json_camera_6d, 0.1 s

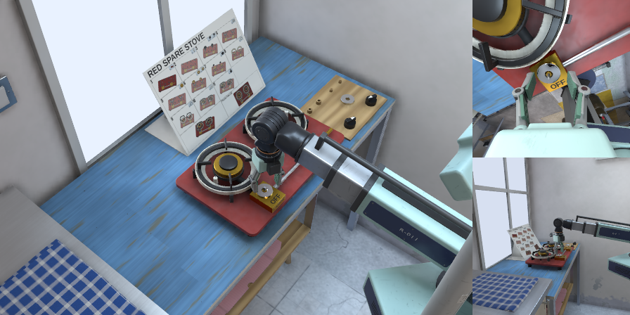R 83 71 1449, 0 66 75, 93 -28 24, 58. Base. Camera 1241, 0 -66 -75
{"arm": {"position": [0.083, 0.071, 1.449], "rotation": [-0.368, -0.700, 0.612, 0.930, -0.276, 0.243], "gripper": 0.058}, "base": [0.000, 0.000, 0.000]}

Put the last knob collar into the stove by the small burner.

{"arm": {"position": [0.111, 0.023, 1.454], "rotation": [-0.368, -0.700, 0.613, 0.930, -0.277, 0.243], "gripper": 0.058}, "base": [0.000, 0.000, 0.000]}
